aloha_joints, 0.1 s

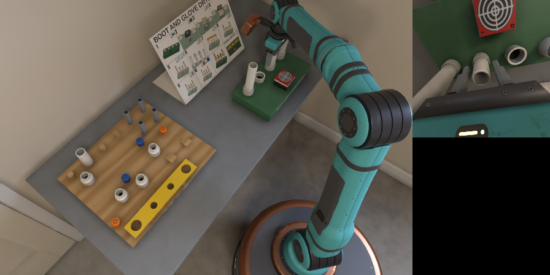R joints 27 13 95 0 73 -42, 699 -321 102, -1 0 -100, -27 96 0, 51. Base. Camera 156 432 989, 40 -30 -87, -60 -80 0
[0.464, 0.222, 1.651, -0.003, 1.268, -0.737, 0.46, 0.000, 0.000, 0.000]

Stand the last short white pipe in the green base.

[0.464, 0.214, 1.620, -0.003, 1.307, -0.736, 0.46, 0.000, 0.000, 0.000]
